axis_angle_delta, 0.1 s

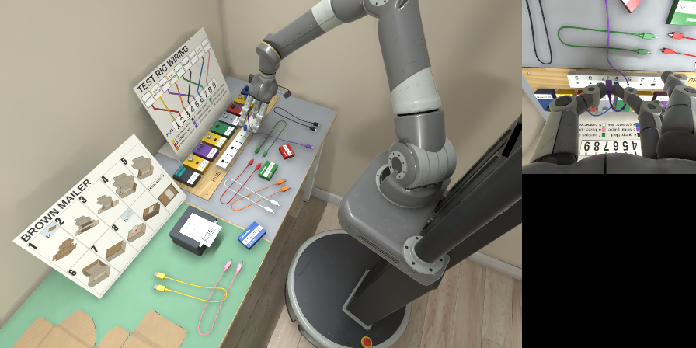R 651 -91 933, 13 7 -99, -24 97 3, 5, tips 0 -15 175, 30 95 176, 0 14 177, -30 96 176. Base. Camera 64 595 1777, 37 -44 -82, -76 -65 0

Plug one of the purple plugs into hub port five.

position: -0.2 3.1 0.0; rotation: 0.13 -0.41 -0.90 15.0; gripper: 0.0; thumb: 0.0 2.2 -1.0; index: 0.0 0.1 0.0; middle: 0.0 -3.4 -1.8; ring: 0.0 0.0 0.0
base: 0.0 0.0 0.0
